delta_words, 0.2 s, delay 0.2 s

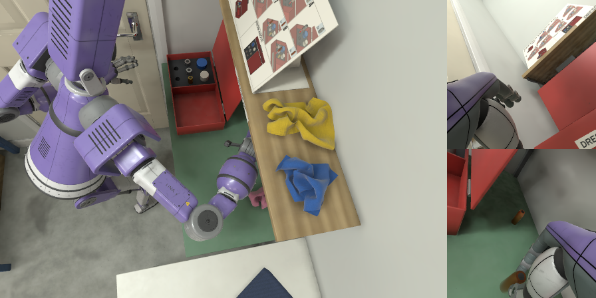R 211 1025 417, 1 100 -1, 41 0 91, 7, tips 15 31 124, 16 60 126, 7 44 64, -10 42 57. L -288 1012 723, 83 37 41, -34 93 -16, 96, tips 15 12 123, 21 -106 124, 4 -106 125, -13 -107 122. Base. Camera 1113, 10 93 36, 99 -11 0

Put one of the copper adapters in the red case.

R left 74 up 22 away 4 ccw 5 tipleft 1 close 7t501515496i502485495m500501499r500501499 L right 0t500500500i500500500m500500500
